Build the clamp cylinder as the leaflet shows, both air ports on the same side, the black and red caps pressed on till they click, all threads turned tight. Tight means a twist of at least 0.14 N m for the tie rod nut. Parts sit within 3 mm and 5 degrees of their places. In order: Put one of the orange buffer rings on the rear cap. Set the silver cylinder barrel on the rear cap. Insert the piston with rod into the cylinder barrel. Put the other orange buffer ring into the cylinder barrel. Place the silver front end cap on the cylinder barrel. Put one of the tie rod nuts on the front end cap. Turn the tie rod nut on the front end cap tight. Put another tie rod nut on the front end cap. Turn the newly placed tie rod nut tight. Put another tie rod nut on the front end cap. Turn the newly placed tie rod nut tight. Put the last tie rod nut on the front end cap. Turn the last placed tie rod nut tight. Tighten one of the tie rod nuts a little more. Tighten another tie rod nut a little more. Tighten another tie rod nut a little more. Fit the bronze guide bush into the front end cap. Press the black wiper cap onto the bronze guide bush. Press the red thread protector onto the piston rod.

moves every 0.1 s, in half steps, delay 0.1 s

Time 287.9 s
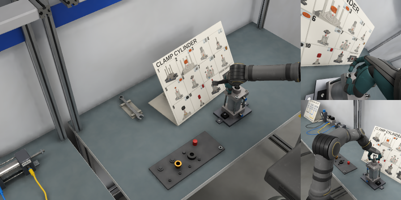C546 R572768521500600500509500600006t509525590i521552592m506537561e643702467

Rt502506499i498494499
Rt505507499i496493498
Rt505505499
hold
Rt505503498i497496497
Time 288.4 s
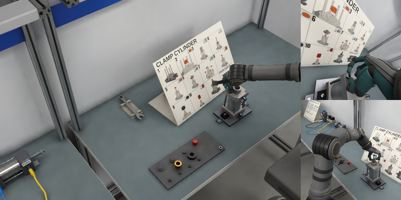C546 R572768521500600500509500600000t508529590i522547592m506537561e643702467

Rt505503498i496496497
Rt506503498i496496497
Rt506504498i496496497
Rt506505498i497495497
hold
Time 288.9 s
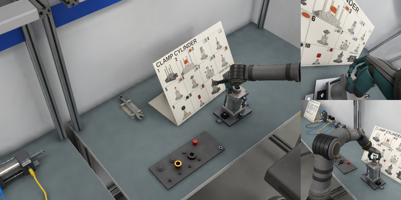C546 R572768521500600500509500600002t511527591i518548592m506537561e643702467

Rt504505498
Rt502499500i499501500
Rt503498500i499504500
Rt502497500i499505500
R500502503t499497500i501504500
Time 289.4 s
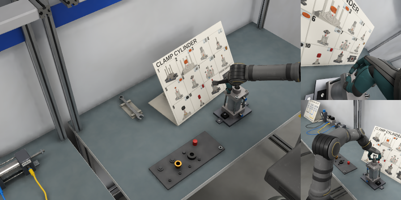C546 R572768521500600500509500600004t515527590i515549592m506537561e643702467

Rt494499500i505501500
Rt490501500i508498500
Rt490502500i508497500
Rt495503500i504496499
Rt501505499i500494498
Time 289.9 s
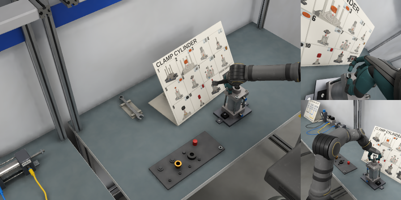C546 R572768521500600500509500600006t507525590i522551592m506537561e643702467

Rt504507499i496492498
Rt505506499
hold
Rt505504499i497496498
Rt506503498
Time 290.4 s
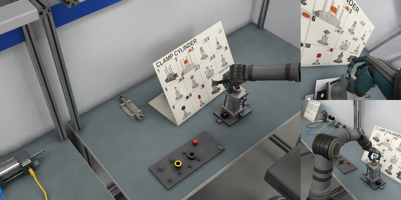C546 R572768521500600500509500600000t507529591i522546592m506537561e643702467

Ri496496497
Rt507504497
Ri497496497
Rt506505497i497496497
Rt506505498
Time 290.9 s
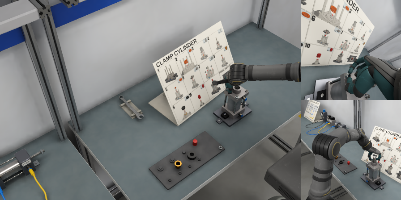C546 R572768521500600500509500600003t511527591i518548592m506537561e643702467

Rt504500500i499500500
Rt503499499i500503500
Rt502498499i499505500
Rt500498500i500504500
Rt496499500i504502500
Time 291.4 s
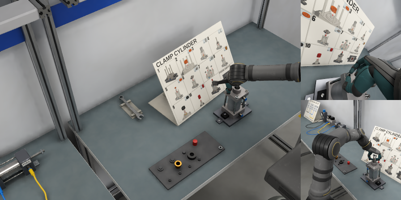C546 R572768521500600500509500600005t516526590i515550592m506537561e643702467

Rt492500500i508499500
Rt490501500i509497500
Rt493502500i505496500
Rt498504500i501495499
Rt503507499i497493498
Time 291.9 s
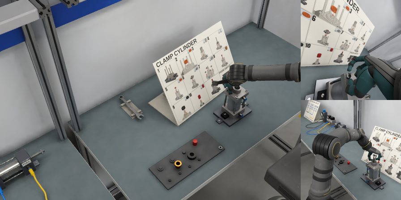C546 R572768521500600500509500600005t506526590i524550592m506537561e643702467

Rt505508499i496493498
Rt504505499
Rt505504498i497496498
Ri496496498
Rt506504498
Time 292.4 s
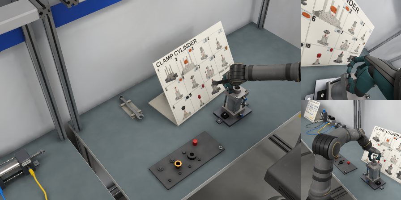C546 R572768521500600500509500600000t507529591i522546592m506537561e643702467

Rt506504498i496496498
Rt506504498i496496498
Rt507504498
Ri498496498
Rt505506497
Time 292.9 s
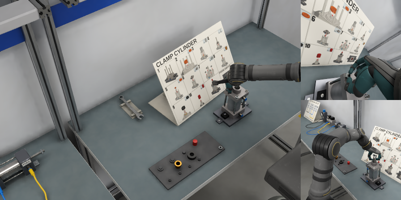C546 R572767521500600500509500600002t512527591i517547592m506537561e643702467

Rt503500499i499502500
Rt503498499i499505500
Ri499506500
Rt498498500i502504500
Rt493500500i506501500
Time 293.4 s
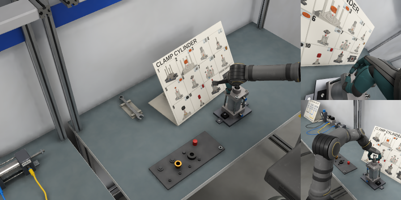C546 R572768521500600500509500600006t516525590i515551592m506537561e643702467

Rt490501500i509498500
Rt491502500i508497500
Rt496503500i503495500
Rt501506500i498493499
Rt505507499i496492498
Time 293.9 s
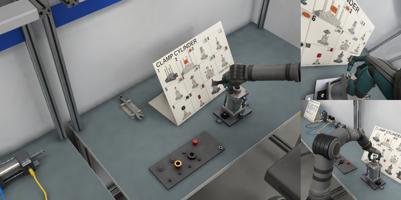C546 R572768521500600500509500600004t506526590i524550592m506537561e643702467

Rt505506499i496494498
hold
Rt505503498
Rt505503498i496496497
Rt506503498
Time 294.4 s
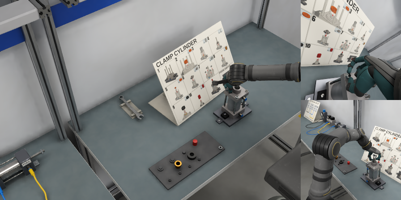C546 R572768521500600500509500600000t508529591i522546592m506537561e643702467

Ri496496497
Rt506504497i497496497
hold
Rt505505498
Rt502500500i499501500
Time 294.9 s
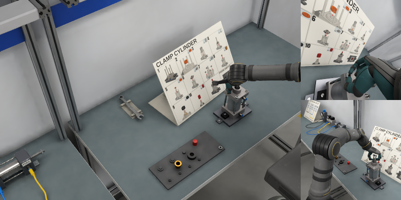C546 R572768521500600500509500600002t513527590i516548592m506537561e643702467

Rt502498500i499504500
Rt502497500i499505500
Rt500498500i501504500
Rt495499500i504502500
Rt491501500i508499500
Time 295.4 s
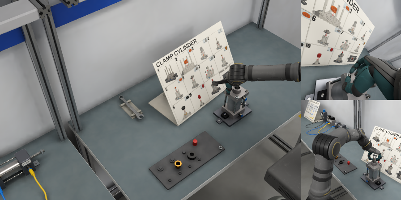C546 R572768521500600500509500600007t516525590i515552592m506537561e643702467

Rt490502500i508497500
Rt494503500i505496500
Rt499504500i500494499
Rt504506499i497493498
Rt505507499i496493498
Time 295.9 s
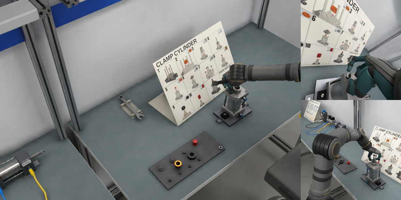C546 R572768521500600500509500600003t506527590i524549592m506537561e643702467

Rt505504499
Ri497496498
Rt505503498i496496497
Rt506504498
Rt506504498i496496497
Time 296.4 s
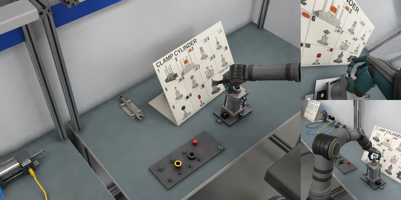C546 R572768521500600500509500600001t508528591i521547592m506537561e643702467

Rt506504497i497496497
Rt506505497i497496497
hold
hold
Rt502499500i500502500
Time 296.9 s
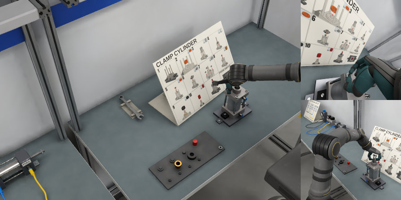C546 R572768521500600500509500600002t514527590i516548592m506537561e643702467

Rt502497500i499505500
Rt501497500i500505500
Rt497498500i503503500
R501500501t493500500i507500500
Rt490501500i509497500
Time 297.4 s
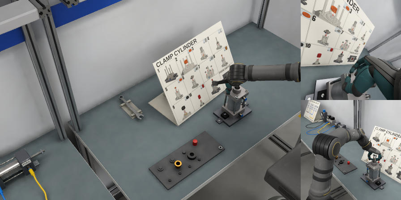C546 R572768521500600500509500600007t515525590i516553592m506537561e643702467

Rt492502500i506496500
Rt497503500i502495499
Rt502506499i498494498
Rt505507499i496493498
hold
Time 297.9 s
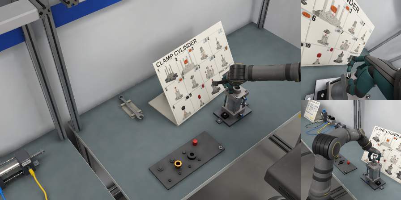C546 R572768521500600500509500600001t507528590i523547591m506537561e643702467

Rt504504499
Rt505504499i497496498
Rt506503498i496496497
Rt506503498
Rt507504497i496496497
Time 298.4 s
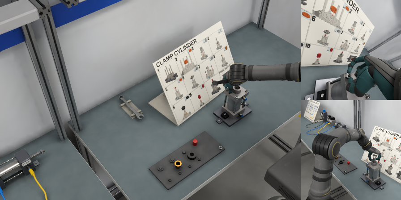C546 R572768521500600500509500600001t508529591i521547592m506537561e643702467

Ri496496497
Rt506505498
Ri499495498
Rt502499500i499501500
Rt502498500i499504500
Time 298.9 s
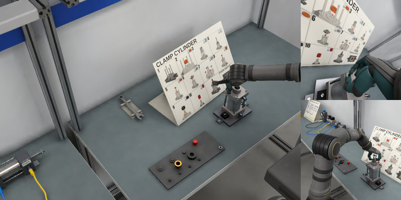C546 R572768521500600500509500600003t514527590i515548592m506537561e643702467

Rt501497500i499505500
Rt499498500i502504500
Rt494499500i505501500
Rt491501500i509498500
Rt491502500i508497500
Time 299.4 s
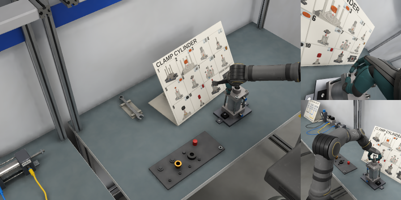C546 R572768521500600500509500600007t514525590i517553592m506537561e643702467

Rt495503500i504496500
Rt500505499i499494499
Rt504507499i496492498
Rt505506499i496493498
hold
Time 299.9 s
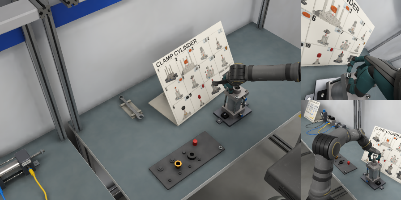C546 R572768521500600500509500600000t507529590i523546591m506537561e643702467

Ri497496498
Rt505503498
Ri496496497
Rt506503498
Ri497496497
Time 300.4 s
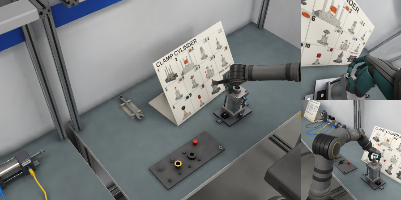C546 R572768521500600500509500600001t508528591i520547592m506537561e643702467

Rt505504498
Ri498496497
Rt502500499i499500499
Rt501499499i500502499
Rt500497500i501504500
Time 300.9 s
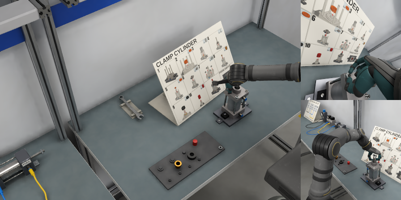C546 R572768521500600500509500600003t511527590i518549592m506537561e643702467

Rt499498500i502504500
Rt497499500i503502500
Rt495500500i505499500
Rt494501500i505497500
Rt496502500i503497500
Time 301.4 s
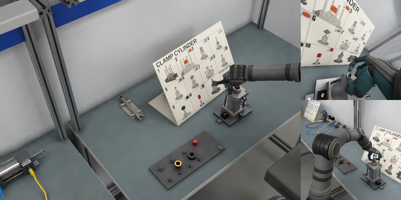C546 R572768521500600500509500600006t508525590i522551592m506537561e643702467

Rt500504499i500495499
Rt504506499i497494499
Rt505507499i495493498
Rt505504500
hold
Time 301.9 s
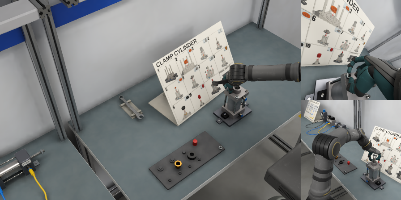C546 R572768521500600500509500600000t507530590i522546592m506537561e643702467

Ri498496498
Rt504504498
hold
hold
hold
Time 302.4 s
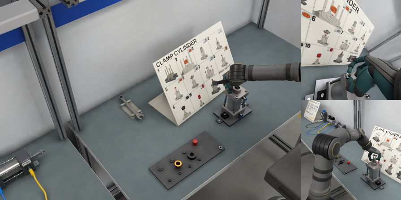C546 R572768521500600500509500600000t509529591i521547592m506537561e643702467

Rt504504498
hold
Rt500499500i500501500
Rt498498499i502504499
Rt497497500i502504500
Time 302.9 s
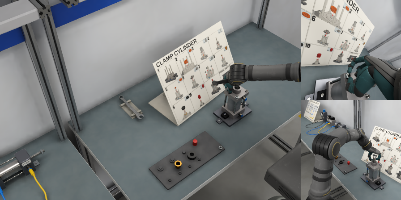C546 R572768521500600500509500600001t509528591i521547592m506537561e643702467

Ri502503500
Rt498499500i502500500
Rt498500500
hold
Rt500502500i499498500
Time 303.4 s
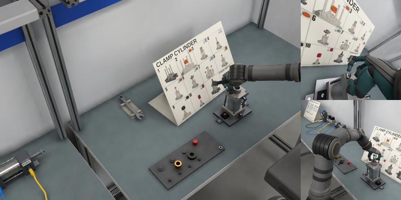C546 R572768521500600500509500600004t505526590i524550591m506537561e643702467

Rt503505499i497495499
Rt505507498i496493498
Rt505505499i496494498
hold
Rt504504499
hold
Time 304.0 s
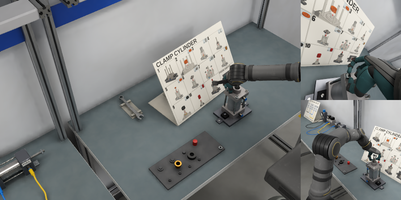C546 R572768521500600500509500600000t508529591i521546591m506537561e643702467

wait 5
Rt503505498
Rt501502498i500499499
Rt498498499i503502500
Rt497497499i503503500
Rt499497500i501504501
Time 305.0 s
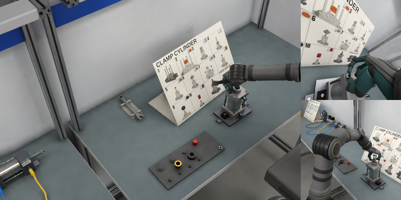C546 R572768521500600500509500600001t507528590i523547591m506537561e643702467

Rt504497500i497505500
Rt508497500i494504500
Rt508498500i493503500
Rt499500500i500500501
Rt501500500i498502500m500500501
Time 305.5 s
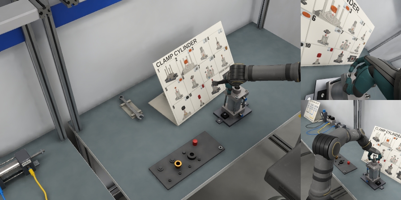C546 R572768521500600500509500600008t513524590i517553592m506537561e643702467

Rt501499501i497502500
Ri497502499
R500502500i498501500
R499502499t501500500
R499502499i499500500
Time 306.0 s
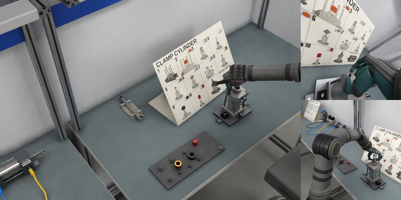C546 R572768521500600500510500600009t514524591i515555592m506537562e643702467

hold
R500500500
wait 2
Rt500501500i500498500
Rt500505500i501495500
hold
Ri501495500
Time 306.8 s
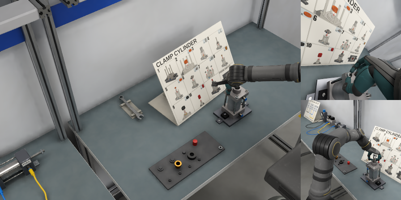C546 R572768521500600500509500600005t515526591i515552592m506537562e643702467

Rt500498500i500499500
Rt500500498i500497498m500500499
Rt500501498m500500497
Ri500496498
Rt500501500i500497499m500500497
Rm500500497
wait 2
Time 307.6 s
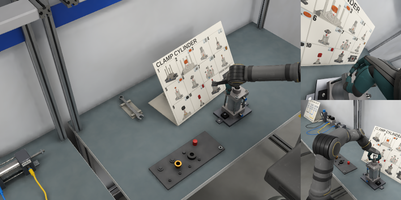C546 R572768521500600500509500600004t514527590i515550592m506537558e643702467

hold
Rt501502500
hold
Rt501503499i501496498m500500499
hold
Rt500503499i501495498m500500498
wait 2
Ri500498499m500500501
Rt500498500i500504500m500500503
Rt500497500i501505500
Rt497497500i504504500m500500503
Rt493499500i507500500m500500502
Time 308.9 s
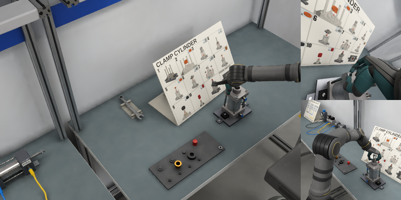C546 R572768521500600500509500600006t514526590i515553592m506537557e643702467

Rt491501500i509497500m500500502
Rt492503500i506496500
Rt497504500i502495500m500500501
Rt502506499i498494498m500500501
Rt505507499i496493498m500500501
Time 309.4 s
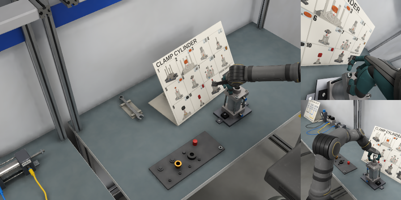C546 R572768521500600500509500600003t505527590i525551592m506537560e643702467

Rt505505499
Rt504503499i497496499m500500501
Rt505503499i497497498
Ri496497498
Rt505503498i496497498
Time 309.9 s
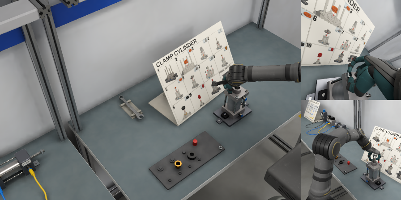C546 R572768521500600500509500600000t509530590i522548592m506537561e643702467

Rt506503498i496497498
Rt506503498i497496498
Rt506503498
Ri499495498
Rt502499500i498501500
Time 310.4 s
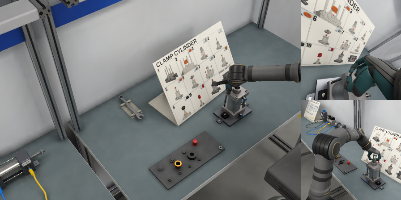C546 R572768521500600500509500600002t514528590i516550592m506537561e643702467

Rt501497500i498504500
Rt501496500i498505499
Rt499497500i502504499
Rt495499500i506501500
Rt491501500i509498500
